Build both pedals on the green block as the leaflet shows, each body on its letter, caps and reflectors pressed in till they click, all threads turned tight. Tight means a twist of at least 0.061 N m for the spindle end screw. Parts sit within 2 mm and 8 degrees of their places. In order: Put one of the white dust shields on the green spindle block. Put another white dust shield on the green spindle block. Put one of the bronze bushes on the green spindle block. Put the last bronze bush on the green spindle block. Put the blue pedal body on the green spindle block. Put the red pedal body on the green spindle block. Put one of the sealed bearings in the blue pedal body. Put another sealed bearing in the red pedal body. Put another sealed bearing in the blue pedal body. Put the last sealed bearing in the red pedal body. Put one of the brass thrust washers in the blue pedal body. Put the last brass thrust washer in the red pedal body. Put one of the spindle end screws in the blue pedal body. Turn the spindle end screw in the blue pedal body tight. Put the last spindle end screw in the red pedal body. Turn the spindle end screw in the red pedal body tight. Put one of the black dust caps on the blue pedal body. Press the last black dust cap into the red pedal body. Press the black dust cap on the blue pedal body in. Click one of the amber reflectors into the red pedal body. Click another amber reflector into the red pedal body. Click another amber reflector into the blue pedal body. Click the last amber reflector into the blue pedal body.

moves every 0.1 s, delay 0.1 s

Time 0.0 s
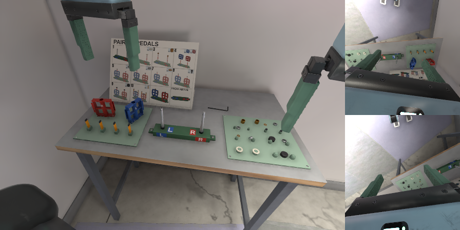C539 R552540286500600500411500546110e605501232 L469531331500600500411500546110e402487294 E527539

hold
B504501504
B515502513
B529505525
B542508536
B551510545
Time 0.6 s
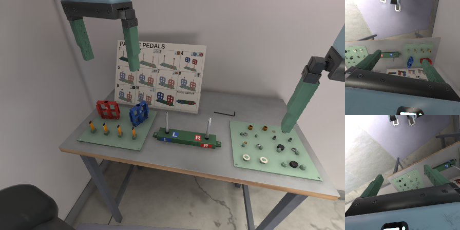C538 R552540287500600500411500546110e605501229 L469530331500600501411500546110e403487294 E527539

B557512551
B559512553
B556512550
B550510545
B541508536
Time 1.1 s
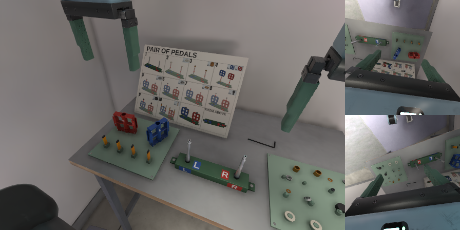C539 R552540286500600500411500546110e604501227 L469531331500600500411500546110e402487292 E527539

B529506526
B514503513
hold
hold
hold
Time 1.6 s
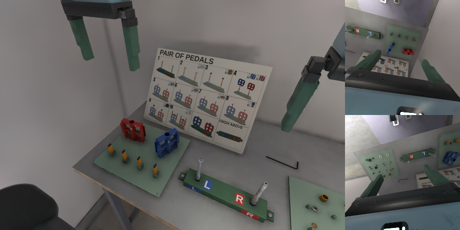C539 R552540286500600500411500546110e605501232 L469531331500600500411500546110e402487294 E527539

hold
hold
hold
hold
hold
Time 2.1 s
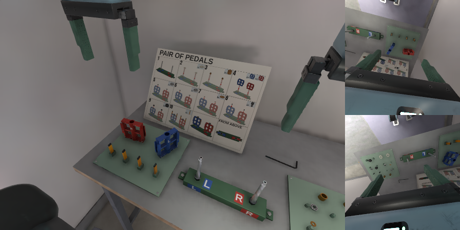C539 R552540286500600500411500546110e605501232 L469531331500600500411500546110e402487294 E527539

hold
hold
hold
L499500501501500500500
L498500503502501500500
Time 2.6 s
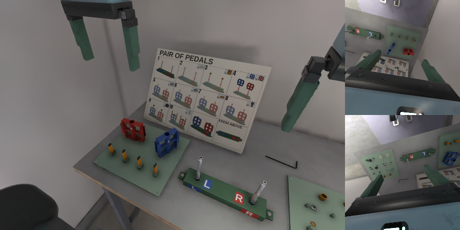C539 R552540286500600500411500546110e605501232 L469531331500600500411500546110e402487294 E527539

L496500506504501500500
L495500508506502499500
L494499510507502499500
L492499512508503500500e493500494
L491498515510504500500e492499492
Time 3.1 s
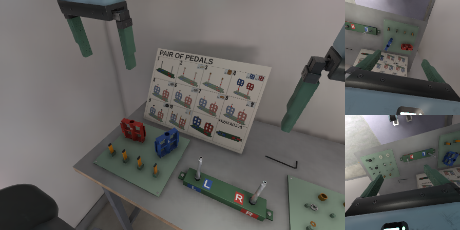C539 R552540286500600500411500546110e605501232 L466530335501599510413496549110e399488293 E527539

L490497516512504500500e489501492
L489496518513505500500e487503493
L488495519515506500500e487504492
L487493521516507501500e485505491
L487491521517508502500e485506491
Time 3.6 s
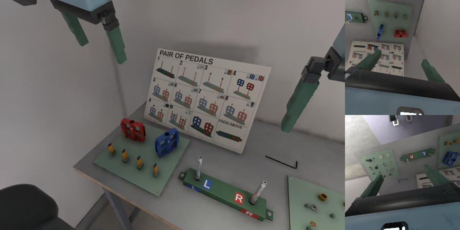C539 R552540286500600500411500546110e605501232 L461528344503594534418483554110e393489289 E527539

L487489521518508502500e484506490
L488487521520509503500e483508490
L488485520521511504500e482509490
L489483519521512505500e482511490
L491480517523512505500e482512490
